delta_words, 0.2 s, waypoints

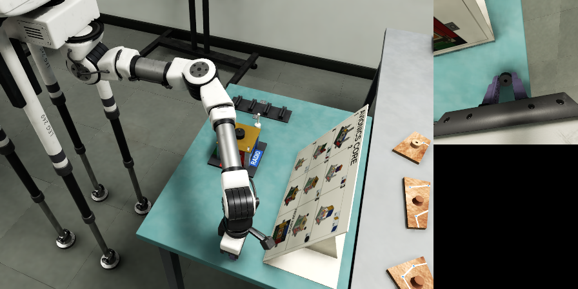R 46 867 428, 0 100 0, -37 0 -93, 26. Base. Camera 884, 0 73 69, 100 1 0

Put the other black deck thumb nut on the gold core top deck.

R right 1 up 23 away 3 ccw 1 close 25 B500500500
